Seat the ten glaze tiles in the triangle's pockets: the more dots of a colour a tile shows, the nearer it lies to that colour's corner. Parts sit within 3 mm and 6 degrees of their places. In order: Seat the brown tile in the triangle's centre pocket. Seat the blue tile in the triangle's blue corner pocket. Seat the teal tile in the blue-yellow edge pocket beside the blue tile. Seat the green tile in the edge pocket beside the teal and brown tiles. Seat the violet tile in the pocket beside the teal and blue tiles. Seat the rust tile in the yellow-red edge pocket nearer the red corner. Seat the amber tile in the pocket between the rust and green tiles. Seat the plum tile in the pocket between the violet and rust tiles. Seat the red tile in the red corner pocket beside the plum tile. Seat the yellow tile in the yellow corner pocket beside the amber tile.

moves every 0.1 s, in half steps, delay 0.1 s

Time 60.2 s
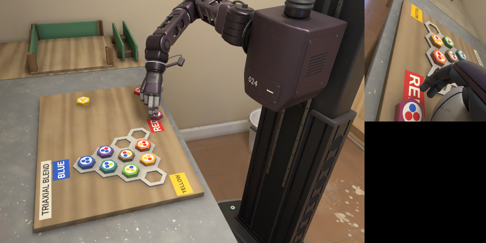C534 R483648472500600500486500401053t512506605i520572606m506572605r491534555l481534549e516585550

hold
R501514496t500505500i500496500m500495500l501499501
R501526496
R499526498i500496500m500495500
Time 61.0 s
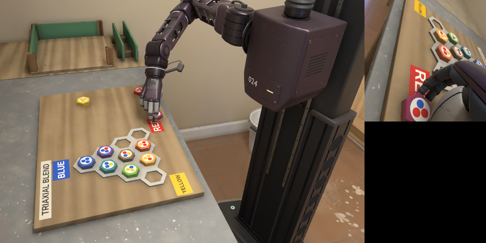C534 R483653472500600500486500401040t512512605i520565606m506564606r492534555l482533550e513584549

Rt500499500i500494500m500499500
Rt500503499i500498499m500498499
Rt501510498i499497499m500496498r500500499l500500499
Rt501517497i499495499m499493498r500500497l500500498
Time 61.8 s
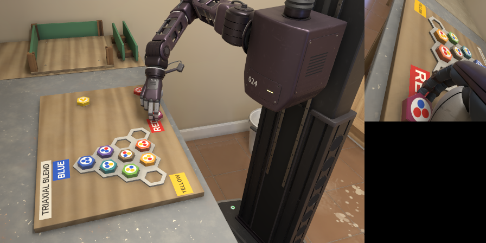C534 R483652472500600500486500401035t513514604i520562606m505562605r492533553l483533547e513584549

R494462487500514500500i499492498r500500498l500500498
R479456460500522500500
R462462432500528500500r500500498l500500498
R449476413500532500500
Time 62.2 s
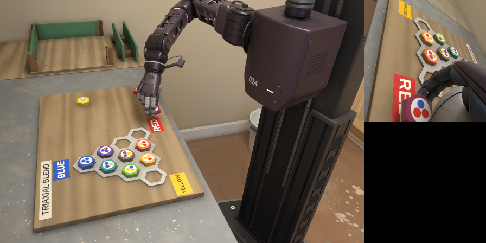C534 R480645467500600500475500403035t512514604i520562605m506561605r492533550l482533545e513584549

R444490403500534500500
R444498402500534500500r500501498l500501499
R444504402501534502500
R449512413501534502500e411486404
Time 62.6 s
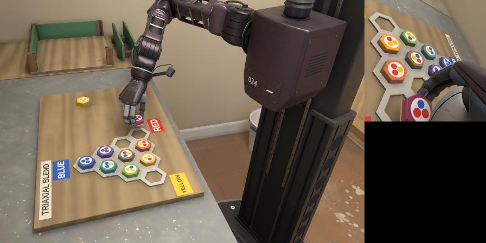C534 R469643448500600500454500411035t512514604i520562605m506561605r492534548l482533544e491581535

R459522426500534500500e430492414
R474530453498528501500
R490532478498520501500
R498520494501512502500
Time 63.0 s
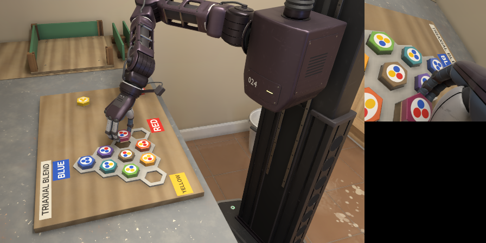C534 R462648435500600500436500423035t512514604i520562605m506561605r492534548l482534544e477580518

hold
R502500499
hold
hold
hold
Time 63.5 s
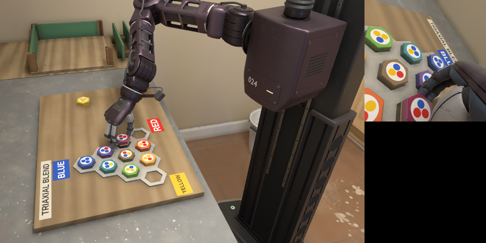C534 R461650435500600500434500425035t512514604i520562605m506561605r492534548l482534544e476581516

hold
R502498501
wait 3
R502500499
R502504499
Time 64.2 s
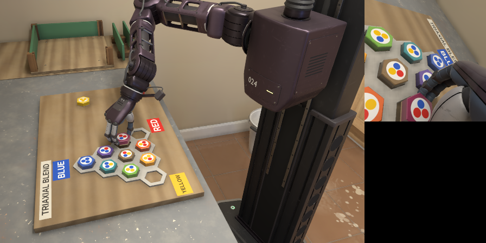C534 R461650436500600500434500425035t512514604i520562605m506561605r492534548l482534544e476581516

R504508499500498500500
R503512497
R501512498500498500500
R502510499
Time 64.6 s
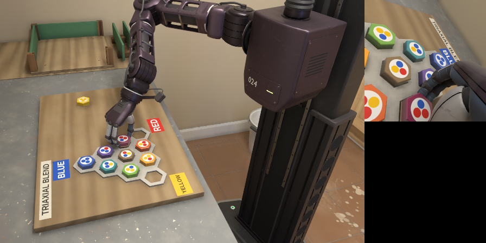C534 R462652436500600500434500425035t512514604i520562605m506561605r492534548l482534544e476582516

R502506499
hold
hold
Rt501511499i500495500m499495499r500501500
R502498499500498500500t500502500i500499500m500499500r500501500
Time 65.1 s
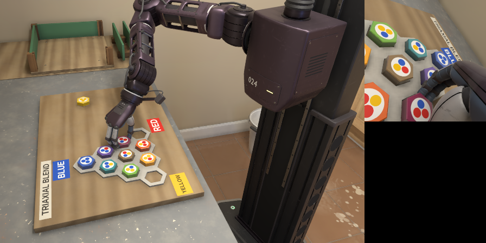C534 R461653436500600500435500424035t512514604i520561605m506561605r492534548l482534544e475583516

Rt500498500i500502500m500502500r500499500
Rt500496500i500503500m500503500r500499500
Rt500494500i500507500m500508500r500499501l500500501
R502496499t500493500i500509500m500511500r500500503
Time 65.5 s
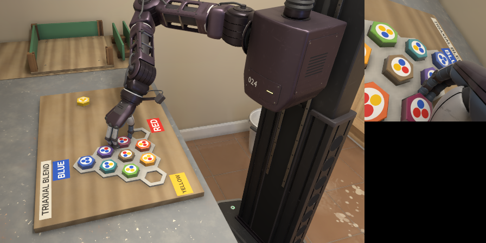C534 R462653436500600500435500424039t512511604i520564605m506563605r492534548l482534544e476582516

R501480502t500496500i500507500m500508500r500499503l500499504
R501464510500498500500t500499500m500503500r500501504
R504456538500496500500r500501504
R507460571500496500500r500500503
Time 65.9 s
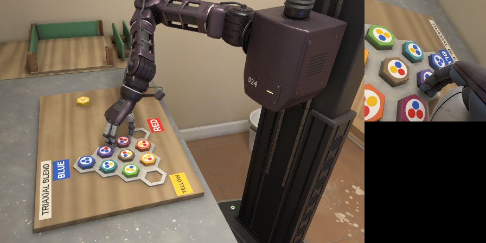C534 R461649436500600500436500423054t512506604i520572606m506573606r492533551l482533547e477581518

R508476595500496500500l500500501
R506488604500494500500r500500502l500500502
R507498606500494500500
R507498606500494500500
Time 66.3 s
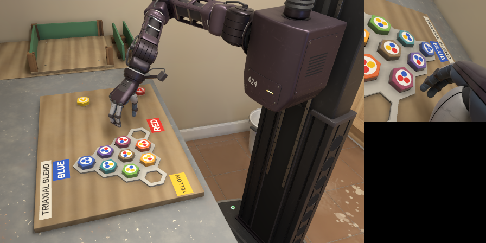C534 R462644454500600500438500421053t512506604i520572606m506572606r492533554l482533548e491581535

R507500606502494499500e609524563
R507500606502494499500e606518552
R506500604500494500500e598510539
R507500606502494499500e587502528
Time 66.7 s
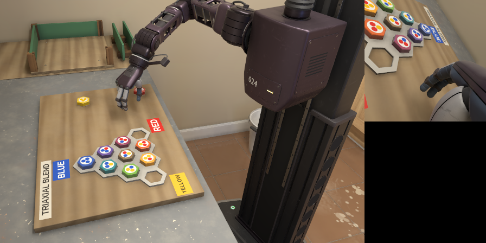C534 R464643476500600500441500419053t512506604i520572606m506572606r492534556l482533549e513586549

R505500607502494499500e581506521
R506502604502494499500e573508515
R506506596500494500500
R506512579500494500500
